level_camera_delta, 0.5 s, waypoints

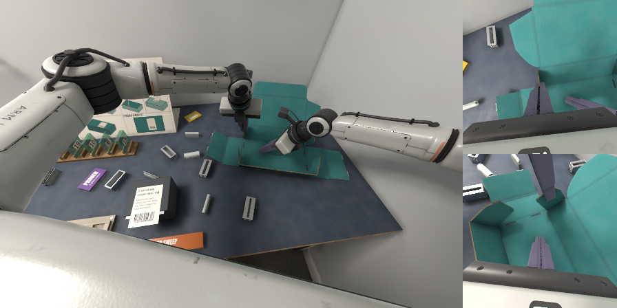R 134 487 406, -41 84 35, 64 -1 77, 0. L 52 433 476, 14 93 34, 98 -7 -20, 3. Base. Head 12 52. Camera 506, 0 79 62, 100 0 0

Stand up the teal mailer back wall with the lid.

R502516501499500498505 L500502484497500500501 B500500500 E499500
